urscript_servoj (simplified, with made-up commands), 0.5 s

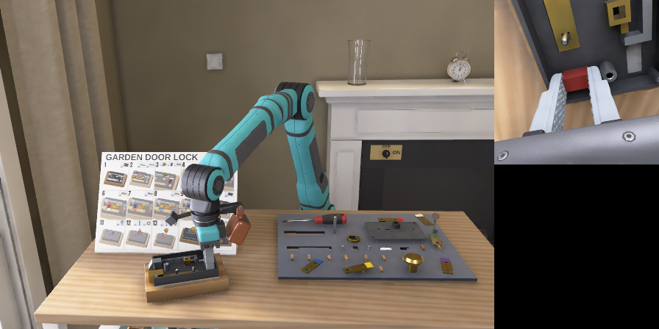R joints 24 20 84 0 76 -132, 785 -323 60, 0 1 -100, -95 -30 0, 23. Camera 1789 -126 681, -94 -9 -33, -8 100 -3
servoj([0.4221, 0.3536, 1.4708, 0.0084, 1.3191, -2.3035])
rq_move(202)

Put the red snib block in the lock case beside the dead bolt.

servoj([0.4222, 0.3516, 1.4565, 0.0089, 1.3368, -2.3035])
rq_move(167)
